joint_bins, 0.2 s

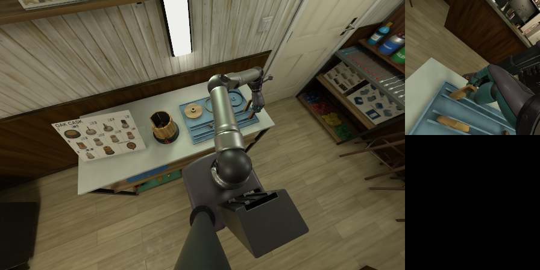R joints 15 90 -66 56 41 87 119, 407 -415 149, 0 0 -100, -100 1 0, 7, tips 15 35 125, 25 56 126, 6 58 125, -10 40 61, -21 40 55. Torso joints 875. Base. Camera 1 131 919, 41 -15 -90, -35 -94 0

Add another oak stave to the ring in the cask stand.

128 128 128 128 128 128 128 0 128 128 128 128 128 128 128 128 128 128 129 126 128 129 126 128 128 128 128
